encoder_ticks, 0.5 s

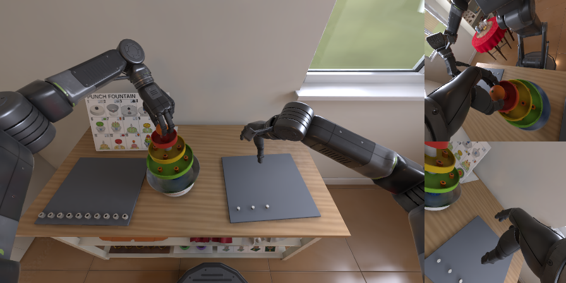R joints 62 45 -63 115 49 -76 43, 475 -140 1012, 0 0 -100, 94 34 0, 96, tips 15 -11 123, 23 105 124, 6 105 126, -10 40 66, -21 39 60. L joints 92 29 -87 58 126 -101 -99, 502 168 1083, 0 0 -100, 68 74 0, 35, tips 16 -22 124, 24 -72 125, 6 -73 125, -10 -42 56, -22 -42 51. Torso joints 369. Base. Head 0 46. Camera 75 0 1462, 69 0 -72, 0 -100 0
2749,2563,1335,3355,2609,1183,2540,96,15,-11,123,23,105,124,6,105,126,-10,40,66,-21,39,60,3092,2377,1057,2705,3478,899,921,35,16,-22,124,24,-72,125,6,-73,125,-10,-42,56,-22,-42,51,369,0,0,2048,2047,2571

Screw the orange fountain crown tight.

2748,2564,1335,3356,2608,1183,2541,96,15,-11,123,23,105,124,6,105,126,-10,40,65,-21,39,60,3094,2275,1051,2588,3415,734,664,40,16,-19,124,24,-75,125,6,-76,125,-10,-42,56,-21,-41,51,370,0,0,2048,2047,2571
